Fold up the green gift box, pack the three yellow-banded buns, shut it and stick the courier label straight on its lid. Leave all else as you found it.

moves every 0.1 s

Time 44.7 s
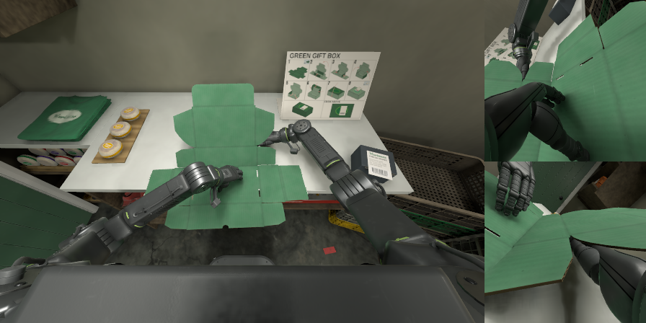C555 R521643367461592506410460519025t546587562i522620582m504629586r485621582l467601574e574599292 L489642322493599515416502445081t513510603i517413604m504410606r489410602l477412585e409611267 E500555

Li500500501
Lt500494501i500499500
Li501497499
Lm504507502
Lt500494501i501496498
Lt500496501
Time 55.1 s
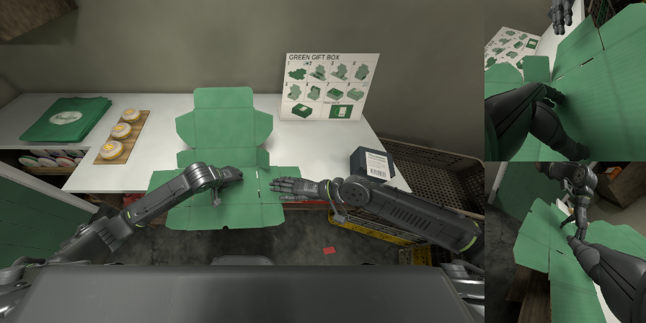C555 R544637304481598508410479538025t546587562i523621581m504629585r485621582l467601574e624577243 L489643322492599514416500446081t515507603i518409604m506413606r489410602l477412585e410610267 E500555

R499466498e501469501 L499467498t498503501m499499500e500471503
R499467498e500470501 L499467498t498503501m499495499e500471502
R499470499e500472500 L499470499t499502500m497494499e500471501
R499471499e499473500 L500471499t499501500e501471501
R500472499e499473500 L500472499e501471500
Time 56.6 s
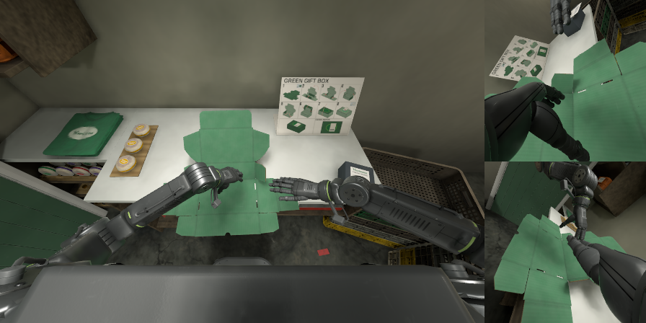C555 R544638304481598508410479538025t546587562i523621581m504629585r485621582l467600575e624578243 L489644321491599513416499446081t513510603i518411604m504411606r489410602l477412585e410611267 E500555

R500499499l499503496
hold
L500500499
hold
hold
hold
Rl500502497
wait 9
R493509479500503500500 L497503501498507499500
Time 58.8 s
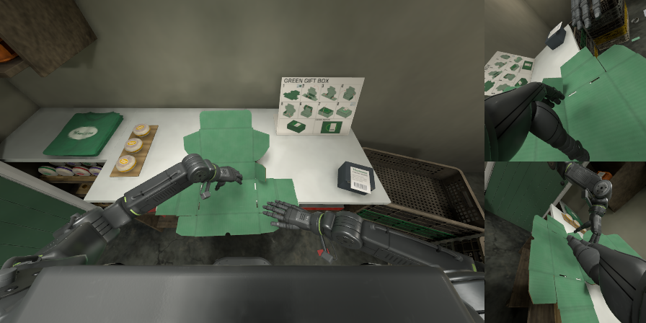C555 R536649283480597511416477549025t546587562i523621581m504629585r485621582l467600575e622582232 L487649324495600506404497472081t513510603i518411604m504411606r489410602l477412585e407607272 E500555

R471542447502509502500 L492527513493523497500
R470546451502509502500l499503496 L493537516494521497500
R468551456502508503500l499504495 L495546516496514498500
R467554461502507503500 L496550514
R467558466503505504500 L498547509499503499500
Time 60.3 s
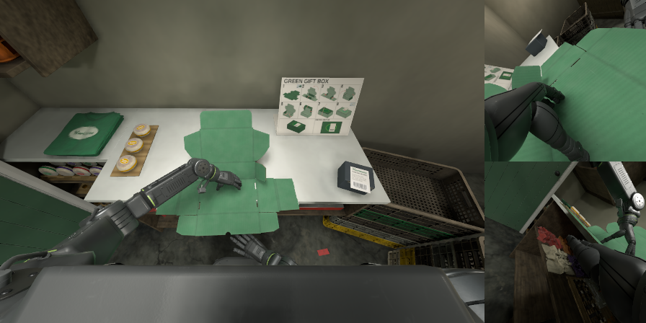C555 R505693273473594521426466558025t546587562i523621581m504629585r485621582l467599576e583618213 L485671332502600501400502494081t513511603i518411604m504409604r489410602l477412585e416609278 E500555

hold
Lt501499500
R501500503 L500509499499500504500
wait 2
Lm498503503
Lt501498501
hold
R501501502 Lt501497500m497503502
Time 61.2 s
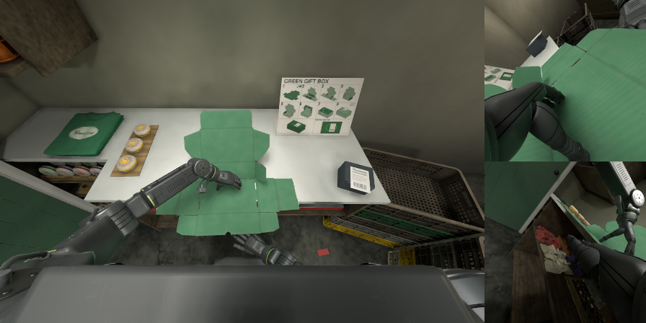C555 R505693276473594521426466558025t546587562i523621581m504629585r485621582l467602574e583619217 L485671332503600501400503495081t513511603i518411604m504410605r489410602l477412585e416609278 E500555

Rl500499500 Lt501497500
Lt501496500
Rl499502497 Lt500496501
Lt500495501
Lt500495502
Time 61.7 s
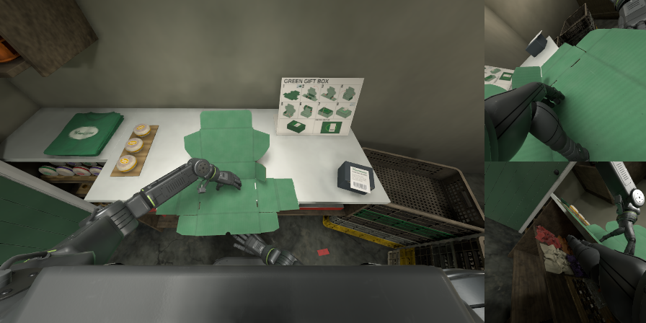C555 R505693276473594521426466558025t546587562i523621581m504629585r485621582l467601575e583619217 L485671332503600501400503495081t513509603i518411604m503410605r489410602l477412585e416609278 E500555

hold
Lt500496501
hold
Lt500498500
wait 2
Rl500499500 Lt500498500
hold
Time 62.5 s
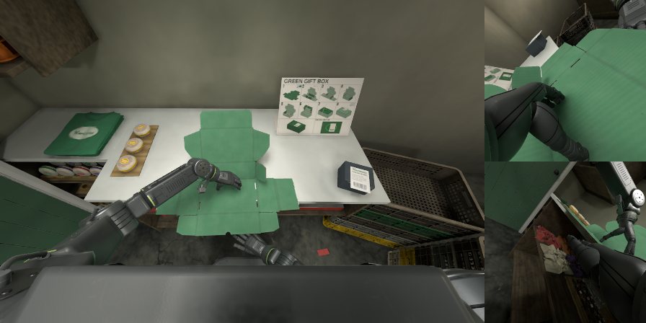C555 R505693276473594521426466558025t546587562i523621581m504629585r485621582l467601574e583619217 L485671332502600501400502495081t513508603i518411604m503410605r489410602l477412585e416609278 E500555

Rl500502497 Lm498504502
hold
hold
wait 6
Rl500499500
hold
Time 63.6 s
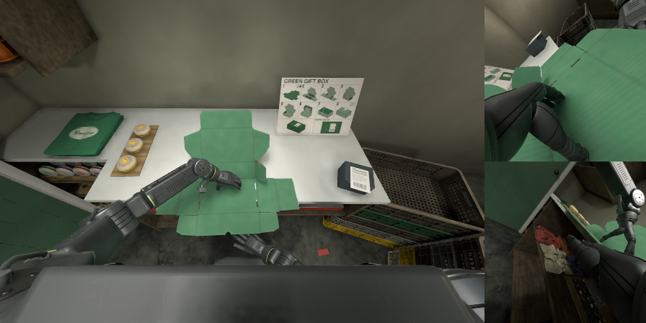C555 R505693276473594521426466558025t546587562i523621581m504629585r485621582l467600575e583619217 L485671332502600501400502495081t513508603i518411604m503410605r489410602l477412585e416609278 E500555

Rl499502497
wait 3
Lm498504502
Lt499498500
hold
Rl500499500
Rl500502498
hold
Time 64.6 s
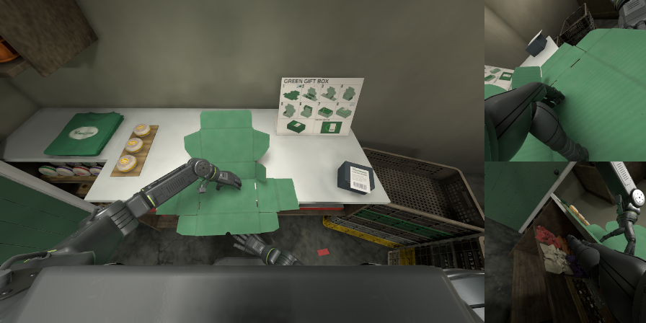C555 R505693276473594521426466558025t546587562i523621581m504629585r485621582l467601575e583619217 L485671332502600501400502495081t513508603i518411604m503410605r489410602l477412585e416609278 E500555

hold
Rl500500499
Rl500500499
hold
Rl500501499 Lm498505503
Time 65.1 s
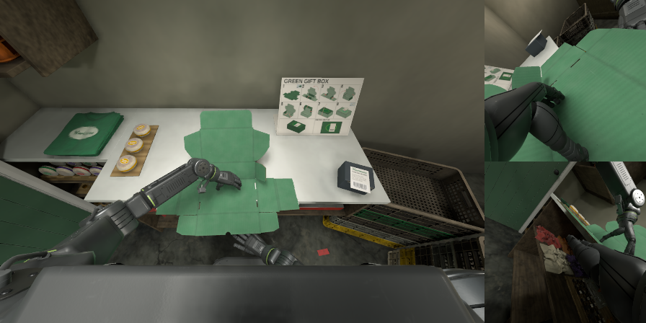C555 R505693276473594521426466558025t546587562i523621581m504629585r485621582l467603571e583619217 L485671332502600501400502495081t513508603i518411604m503410605r489410602l477412585e416609278 E500555

hold
hold
R500486501
R500473500 Lm498504502
R501462500499501498500 Lt500499501
R501457500497501497500
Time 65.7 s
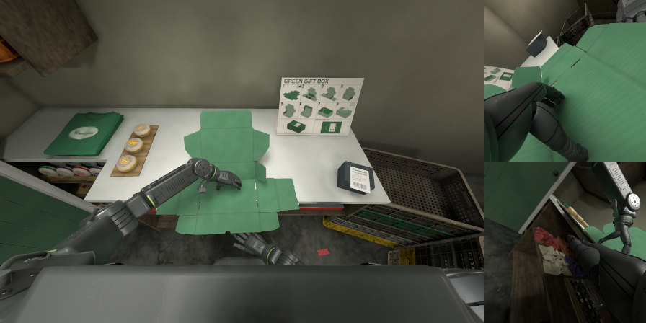C555 R505687276474594521426467559025t546587562i523621581m504629585r485621582l467603571e585617214 L485671332503600501400503495081t513508603i518411604m503411605r489410602l477412585e416609278 E500555

R501455503496500495500r500499501e504492483
R501455507496500494500e503495489 Lt500498500
R501457515496500494500e500500499
R501461523496500493500r500501499
R500467532496500493500r500500501
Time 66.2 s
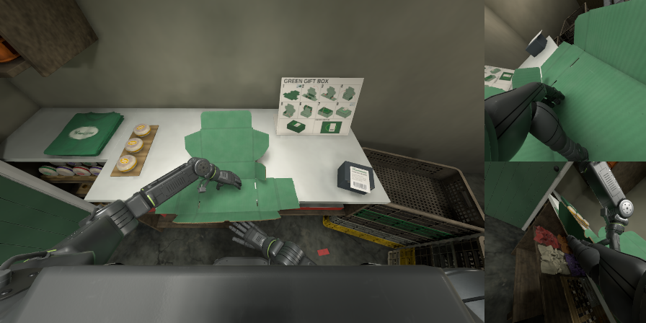C555 R506671278481597514424476561025t546587562i523621581m504629585r486620583l469599576e586616212 L485670332502600501400502495081t512508603i518411604m503411605r489410602l477412585e416609279 E500555

R500473538495500493500l497505494
R499481542495500493500r499502498
R499489543495500493500r499502498 Lm500504502
R499498541495500494500r498502498l496504495 Lt501499501
R500505538496501495500r498502498
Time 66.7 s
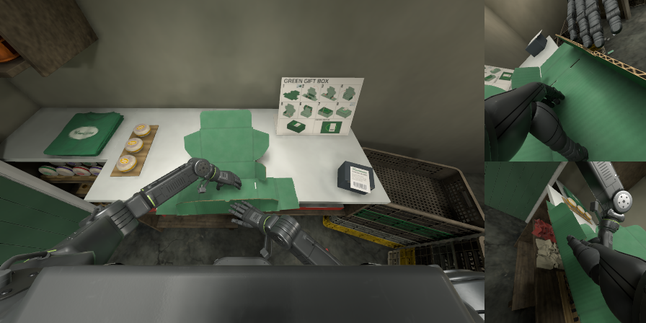C555 R506664292490599508422488562025t546587562i523621581m504629585r488620584l466604570e583621225 L485671332502600501400502495081t513507603i518411604m503410605r489410602l477412585e416609279 E500555

R500513534r496501498 Lt501499500
R500518529r495502497l501499502 Lt501499500
R500516521r495502497l502498503
Rr494503496
Rr494502498
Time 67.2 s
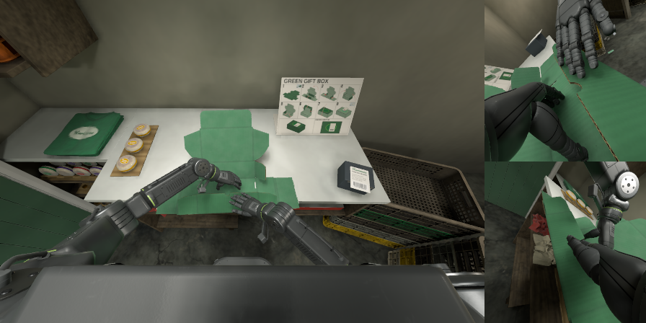C555 R506668302492599507422490562025t546587562i523621581m505629585r491623580l466604571e580623234 L485671332502600501400502494081t512508603i518411604m502410605r489410602l477412585e416609279 E500555

Rm499499501r492500499 Lt502499500m502504501
Rr491500500
Rr491499501 Lm503504502
Rm497499502r490499501
Rr490498502
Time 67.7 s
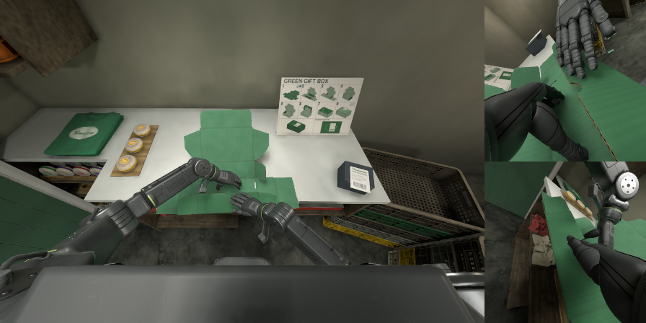C555 R506668302492599508422489561025t546587562i523621581m505629585r490624579l467603571e580623234 L485671332502600501400502494081t513508603i518411604m502410605r489410602l477412585e416609279 E500555

Rm497499502r489497502
Rr489497503 Lm503504503
Rm497500501r488497502
Rm497500500r488495504 Lt502499501
Rm497499501r487497503 Lm503505502
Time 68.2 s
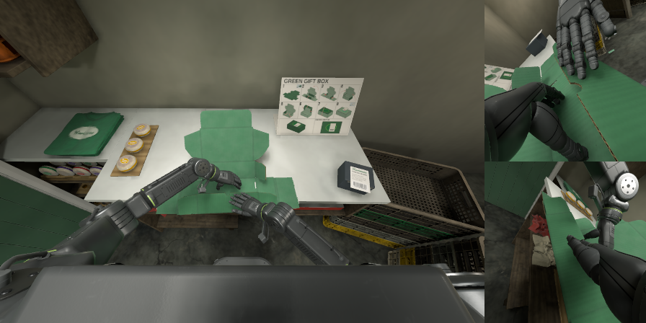C555 R506668302492599508421489561025t546587562i523621581m504628587r488623579l467603571e581623234 L485671333502600501400502494081t513507603i518411604m503410605r489410602l477412585e416609279 E500555

Rm497497504r487495505
Rm497501499r486495505
Rr486495504 Lm504505502
Rm498501498r485494505
hold
Rm499501498r485493505
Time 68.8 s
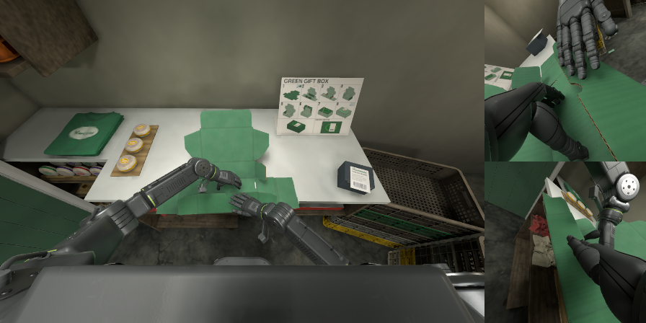C555 R506668302492599508421489561025t546587562i523621581m503628587r487623580l467603571e581623234 L485671333502600501400502494081t513507603i518411604m503410605r489410602l477412585e416609279 E500555

Rr485493505
Rm499502496r485493505
Rm499502496r485493506
Rm500502496r485492506 Lm504505502
Rm500502495
Rr485493505
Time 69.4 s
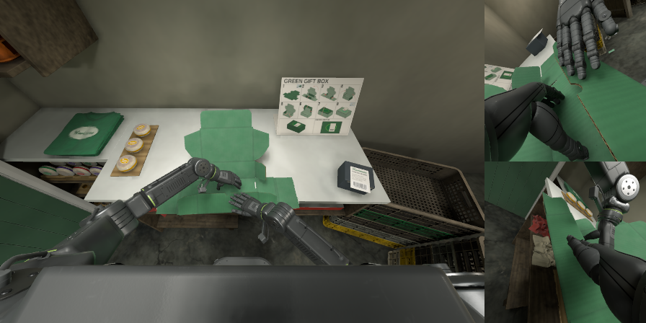C555 R506668302492599508421488560025t546587562i523621581m503629586r486623580l467603571e581623234 L485671333502600501400502494081t513507603i518411604m503410605r489410602l477412585e417609279 E500555

R502503503m500501495r485491506
R502495492m501500500r485491507
R502487480497502500500m501499502r485491507
R503486466499502502500m501499503r488491507
R503491456502502505500m500498503r493493505
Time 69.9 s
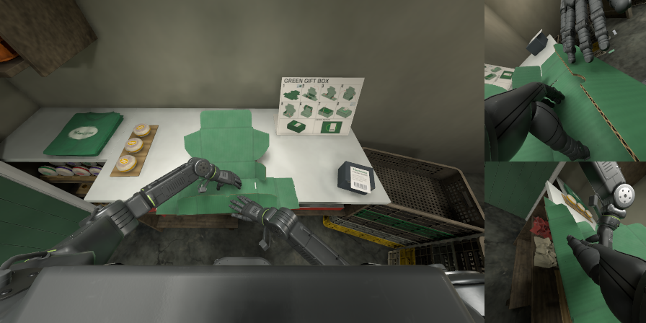C555 R506664294491599508422488561025t546587562i523621581m504629585r472616586l466603572e582622228 L485671332502600501400502494081t515508603i518411604m505410605r489410602l477412585e416609278 E500555

R502502451504501507500m500499502r497497502l500501499 Lt500499500
R501511453505501508500m500501500r500498502 Lt499499500m502505502
R500513466504500506500m500501499r502499502
Rr506502500l501500500 Lt499499500m502505502
Rr508505497
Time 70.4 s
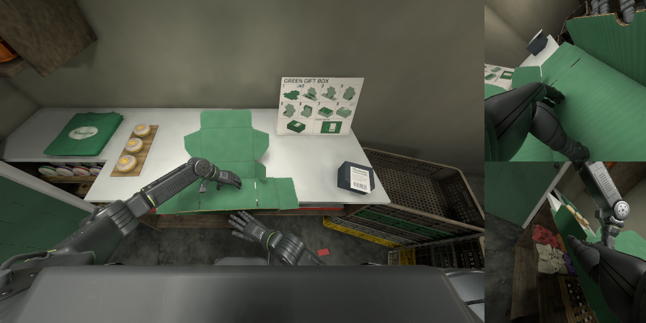C555 R506667281483598514424478561025t546587562i523621581m504629586r476616587l466604571e586617214 L485671332502600501400502494081t514508603i518411604m504410605r489410602l477412585e416609278 E500555

Rr508506495l500500499 Lt499499500
Rr507504496l500499500
Rr505503497 Lt498499500
Lm502505503
R501500500l500500501
Lm501505503
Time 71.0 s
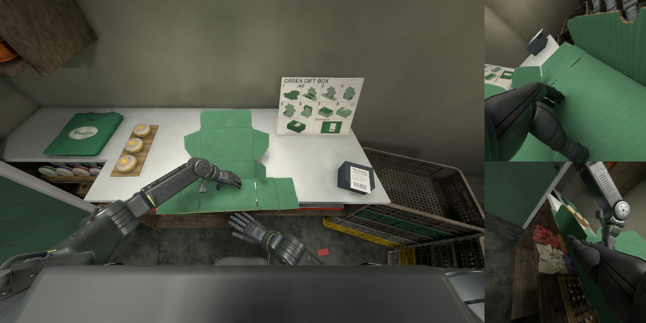C555 R506667280483598514424478561025t546587562i523621581m504629585r485622582l466603571e586616213 L485671332502600501400502494081t514507603i518411604m504410605r489410602l477412585e416609278 E500555

hold
Lt498499500
hold
Lm502506502
Lt498499500
Rl500500499
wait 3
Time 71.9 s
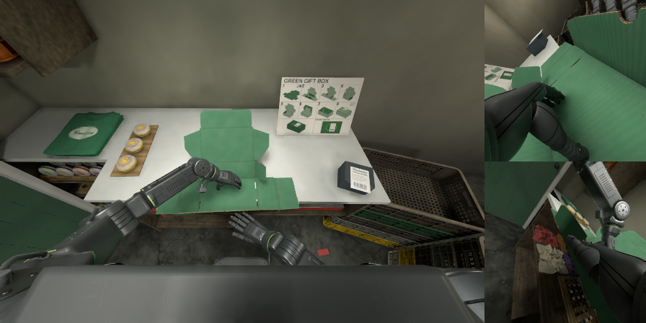C555 R506667280483598514424478561025t546587562i523621581m504629585r485622582l466603571e586616213 L485671332502600501400502494081t513508603i518411604m503410605r489410602l477412585e416609278 E500555

hold
Rl500500501
Lt497498500
hold
R501501500 L501510496 B501501500
R504501498 L503509495 B503503500
R507501496l500500499 L506510493 B504506500
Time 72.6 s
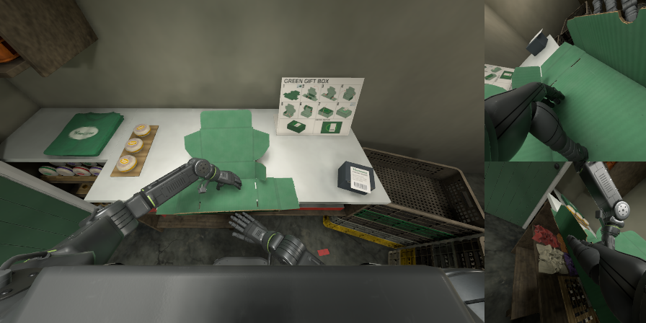C555 R506667280483598514424478561025t546587562i523621581m504629585r485622582l466603572e586616213 L486671332502600501400502494081t513507603i518411604m504410605r489410602l477412585e416609278 E500555

R509500494 L508510491t498499500 B506508500
R511500492 L510510489m501506502 B507510500
R513500491 L511510488 B508511500
R514501490 L512510488 B509511500
R514501490l500500501 L512509488t498500500 B509511500
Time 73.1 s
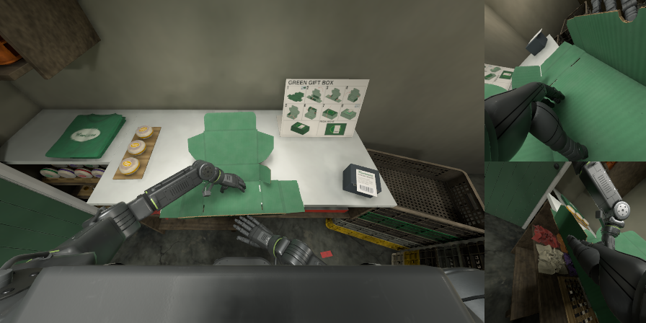C555 R511667277483598514424478561025t546587562i523621581m504629585r485622582l466603571e591612211 L490671328502600501400502494081t513506603i518411604m504409605r489410602l477412585e417610278 E500555

R513501491 L511509489m500508502 B507510500
R512500492 L510509490 B506509500
R510500493 L508509491m499509502 B505507500
R507500495 L505509493 B503504500
Rl500500499 Lm499509503
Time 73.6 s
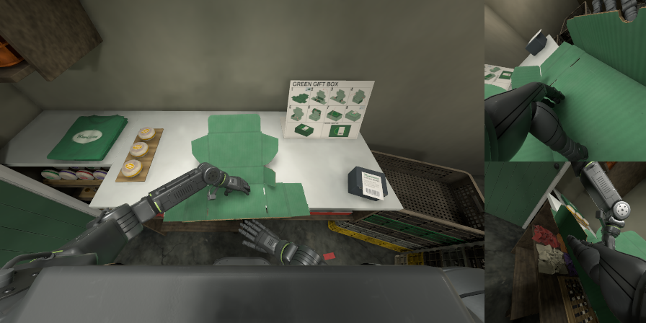C555 R515667273483598514424478561025t546587562i523621581m504629585r485622582l466603572e596608208 L495671325501600501400502494081t513507603i518411604m504409604r489410602l477412585e419611276 E500555

hold
hold
hold
Lm501508503
Rl500500501
Lt501499501
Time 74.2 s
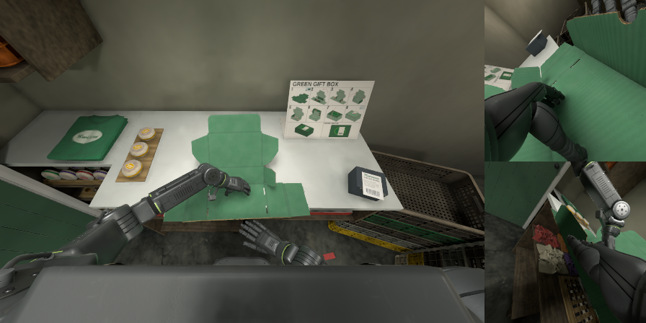C555 R516667273483598514424478561025t546587562i523621581m504629585r485622582l466603571e596608208 L495671324502600501400502494081t512507603i518411604m502411605r489410602l477412585e419611276 E500555

hold
Lt501499500
Lm502507503
Rl500500499 Lt502499500
hold
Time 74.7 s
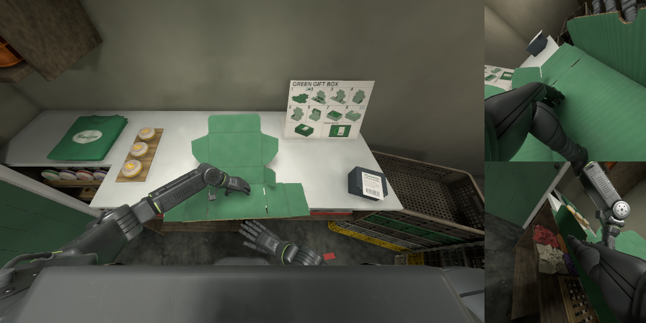C555 R516667273483598514424478561025t546587562i523621581m504629585r485622582l466603572e596608208 L495671324502600501400503494081t512508603i518411604m503411605r489410602l477412585e419611276 E500555

Lm502507502
Lm502506502
L500500500500500500500
hold
Lt502499500
Rl500500501
